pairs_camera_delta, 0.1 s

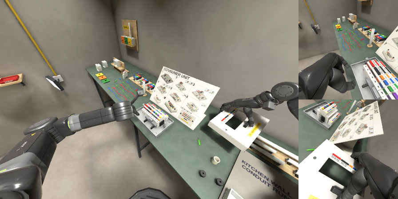R 459 98 536, 10 84 54, -54 -41 73, 96, tips 15 -22 118, 21 114 120, 4 114 122, -13 113 119, -28 104 102. L -88 72 610, 38 45 81, 66 49 -58, 29, tips 15 -17 124, 15 -77 126, 7 -43 75, -10 -40 66, -21 -39 60. Base. Head 10 39. Camera 575, 0 -76 -65

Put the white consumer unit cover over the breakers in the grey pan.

R: position x=-15 y=+2 z=-56 rotation rx=-0.5 ry=+3.8 rz=+4.0 thumb thumb_x=-5 thumb_y=+11 thumb_z=+3 index index_x=+0 index_y=-10 index_z=+4 middle middle_x=+1 middle_y=-12 middle_z=+3 ring ring_x=+1 ring_y=-11 ring_z=+4 little little_x=+0 little_y=+0 little_z=+0 | L: position x=-62 y=-20 z=+1 rotation rx=-0.3 ry=-0.4 rz=+0.1 grip=+1 thumb thumb_x=+0 thumb_y=+0 thumb_z=+0 index index_x=+0 index_y=+0 index_z=+0 middle middle_x=+0 middle_y=+0 middle_z=+0 ring ring_x=+0 ring_y=+0 ring_z=+0 little little_x=+1 little_y=+0 little_z=+0 | base forward=+0 left=+0 turn_left=+0.0 | head pan=-0.1 tilt=+0.0
